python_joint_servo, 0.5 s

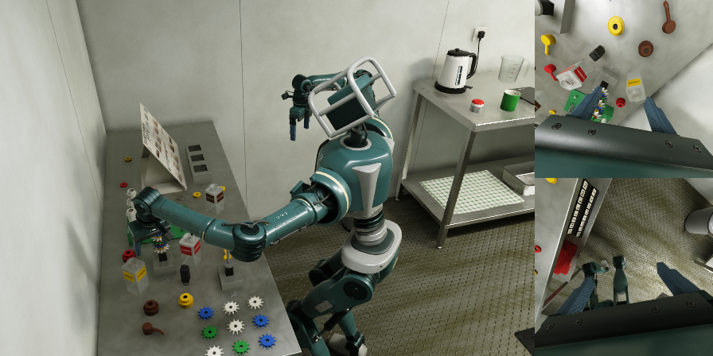R joints 128 59 -102 122 -63 98 -118, 345 -233 283, 0 0 -100, 0 -100 0, 110. L joints 131 79 -124 77 -78 87 -28, 451 551 222, 22 -11 -97, 41 91 -1, 74. Torso joints 363. Base. Camera -373 1254 1157, 42 -72 -56, -86 -51 0
right.servo_j([2.229, 1.038, -1.778, 2.122, -1.100, 1.709, -2.059])
right.gripper.move(0.110)
left.servo_j([2.293, 1.387, -2.158, 1.342, -1.358, 1.513, -0.497])
left.gripper.move(0.074)
torso.move(0.363)
base.move(0.000, 0.000, 0.000)

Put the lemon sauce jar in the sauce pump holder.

right.servo_j([2.230, 1.038, -1.778, 2.122, -1.099, 1.710, -2.060])
left.servo_j([2.016, 1.231, -2.121, 1.135, -1.360, 1.255, -0.122])
